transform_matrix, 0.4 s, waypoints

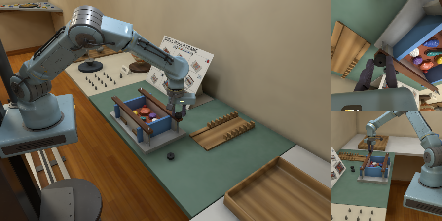R 580 -228 125, 0 0 -100, -93 38 0, 28. Base. Camera 265 -961 657, 29 78 -55, 94 -35 0
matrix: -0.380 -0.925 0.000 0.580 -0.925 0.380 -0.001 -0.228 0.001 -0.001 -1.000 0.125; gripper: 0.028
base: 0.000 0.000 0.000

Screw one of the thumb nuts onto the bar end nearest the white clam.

matrix: -0.944 -0.329 0.000 0.589 -0.329 0.944 -0.001 -0.219 0.001 -0.001 -1.000 0.124; gripper: 0.000
